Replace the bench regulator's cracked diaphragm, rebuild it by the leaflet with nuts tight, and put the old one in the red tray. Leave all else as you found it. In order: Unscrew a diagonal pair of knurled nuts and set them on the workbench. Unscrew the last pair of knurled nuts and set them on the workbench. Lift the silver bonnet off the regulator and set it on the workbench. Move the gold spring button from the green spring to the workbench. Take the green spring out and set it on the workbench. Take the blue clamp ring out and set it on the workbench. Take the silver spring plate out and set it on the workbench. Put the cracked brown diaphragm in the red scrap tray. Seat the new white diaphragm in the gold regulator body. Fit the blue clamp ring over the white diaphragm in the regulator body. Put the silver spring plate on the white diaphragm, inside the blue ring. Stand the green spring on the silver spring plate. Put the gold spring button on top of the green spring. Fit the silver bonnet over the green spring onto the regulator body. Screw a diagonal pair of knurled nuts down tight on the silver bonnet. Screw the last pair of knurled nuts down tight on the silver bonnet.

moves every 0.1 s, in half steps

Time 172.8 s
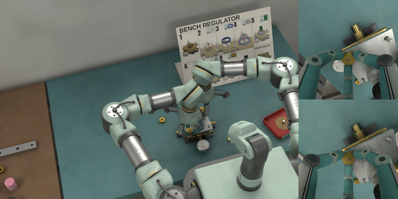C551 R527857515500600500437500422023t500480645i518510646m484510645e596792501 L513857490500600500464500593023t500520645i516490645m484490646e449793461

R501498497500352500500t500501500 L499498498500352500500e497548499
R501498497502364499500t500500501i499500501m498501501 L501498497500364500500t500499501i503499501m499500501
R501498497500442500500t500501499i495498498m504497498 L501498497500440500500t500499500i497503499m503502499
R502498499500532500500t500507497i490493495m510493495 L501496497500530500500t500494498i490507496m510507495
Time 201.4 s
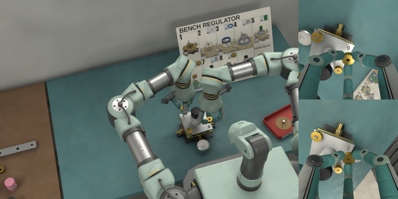C551 R532846495500600500513500401018t500484646i515509646m485509646e602779500 L508846510500600500408500538018t500517645i515492646m485491646e454788464

hold
R502506499501492502500 L501504497500492500500e502520503
R500516500503484501500 L499514498500484500500e498526501
R500528500503478501500 L499528498500478500500
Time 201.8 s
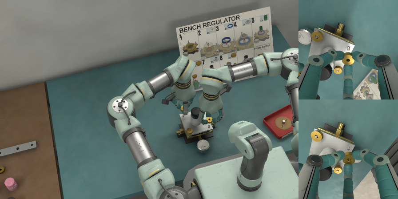C551 R532847496500600500516500401018t500484646i515509646m485509646e602779500 L508847510500600500406500535018t500517645i515492646m485491646e454790464

R500536500500476500500 L499538498500476500500
R502538499500476500500 L501538497500476500500
R502534499500476500500 L501532497500476500500
R501524497500474500500 L501522497500476500500
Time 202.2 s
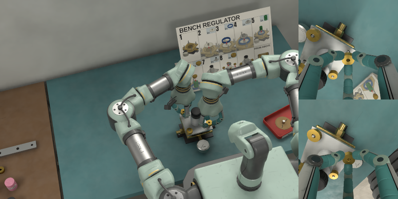C551 R532853496500600500529500404018t500484646i515509646m485509646e601782500 L508853510500600500403500522018t500517645i515492646m485491646e454795464

R501516497500476500500 L501514497500476500500
R501506497500482500500 L501506497503482501500
hold
L501500497
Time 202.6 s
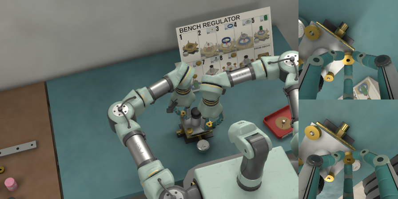C551 R532855496500600500539500408018t500484646i515509646m485509646e601783500 L507855510500600500401500512018t500517646i515492645m485492646e454797464

hold
hold
hold
R501504497500488500500 L501504497500488500500
R501508497500486500500 L501508497500486500500
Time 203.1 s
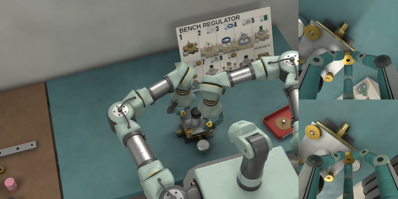C551 R532856496500600500542500409018t500484646i515509646m485509646e601783500 L507856510500600501400500509018t500517646i515492645m485492646e454797464

R501510497500526500500 L501508497500526500500
R501504497500578500500 L501504497500578500500
R501500497500622500500 L501500497500622500500
R501500497500640500500i482493491 L501498497498638501500
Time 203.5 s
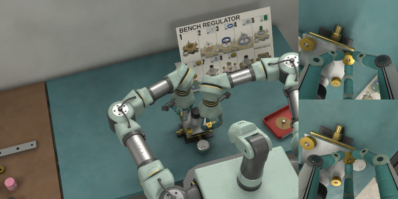C551 R532857496500600500504500400018t500484646i516507646m486510646e601786501 L507857510500600501412500547018t500517646i514492645m485492646e454796464

R499500498500628500500 L502498499498626501500
R499500498500600500500t500509496i486495494m511492494 L502498499500600500500t500491495i488505494m513507493
R501502497500550500500t500503499i495498498m504497498 L502500499500550500500t500497499i496502498m505502498
R499502496500500500500t500499500i501500500m499500500 L501500497500498500500t500501500i501500500m499500500
